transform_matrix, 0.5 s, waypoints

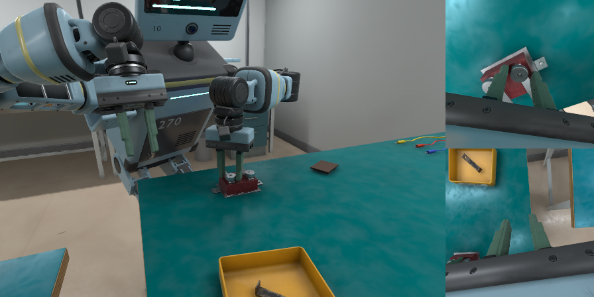R 504 -353 199, 39 -13 -91, -31 -95 0, 30. L 472 -107 55, 0 0 -100, -91 -41 0, 36. Base. Camera 913 -550 348, -68 65 -34, 69 72 -2
right matrix: 0.863 -0.314 0.395 0.504 -0.287 -0.949 -0.128 -0.353 0.415 -0.003 -0.910 0.199; gripper: 0.030
left matrix: 0.405 -0.914 0.001 0.472 -0.914 -0.405 0.004 -0.107 -0.004 -0.002 -1.000 0.055; gripper: 0.036
base: 0.000 0.000 0.000

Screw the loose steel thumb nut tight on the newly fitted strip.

right matrix: 0.864 -0.314 0.394 0.504 -0.287 -0.949 -0.128 -0.353 0.415 -0.003 -0.910 0.199
left matrix: 0.999 -0.052 0.004 0.472 -0.052 -0.999 0.005 -0.107 0.004 -0.005 -1.000 0.055
